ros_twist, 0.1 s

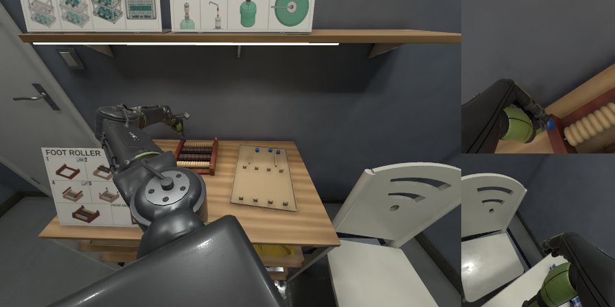R 452 -192 381, 0 0 -100, 100 0 0, 96, tips 15 -12 123, 21 106 124, 4 106 125, -13 107 122, -28 104 102. L 151 855 89, 2 2 -100, -48 -87 -3, 0, tips 15 -41 124, 24 -48 125, 6 -47 124, -10 -40 61, -21 -40 55. Base. Head 62 42. Camera 58 69 601, 35 66 -67, 88 -47 0

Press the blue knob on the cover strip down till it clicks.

right_twist: {linear: {x: 0.001, y: 0.009, z: 0.001}, angular: {x: 0.00, y: 0.00, z: 0.00}}
right_gripper: {position: 0.096}
right_thumb: {thumb_x: 0.000, thumb_y: 0.000, thumb_z: 0.000}
right_index: {index_x: 0.000, index_y: 0.000, index_z: 0.000}
right_middle: {middle_x: 0.000, middle_y: 0.000, middle_z: 0.000}
right_ring: {ring_x: 0.000, ring_y: 0.000, ring_z: 0.000}
right_little: {little_x: 0.000, little_y: 0.000, little_z: 0.000}
left_twist: {linear: {x: 0.018, y: 0.059, z: 0.135}, angular: {x: 0.14, y: -0.13, z: 0.05}}
left_gripper: {position: 0.000}
left_thumb: {thumb_x: 0.000, thumb_y: 0.000, thumb_z: 0.000}
left_index: {index_x: 0.000, index_y: 0.000, index_z: 0.000}
left_middle: {middle_x: 0.000, middle_y: 0.000, middle_z: 0.000}
left_ring: {ring_x: 0.000, ring_y: 0.000, ring_z: 0.000}
left_little: {little_x: 0.000, little_y: 0.000, little_z: 0.000}
cmd_vel: {linear: {x: 0.000, y: 0.000}, angular: {z: 0.00}}
head: {pan: 0.00, tilt: 0.00}
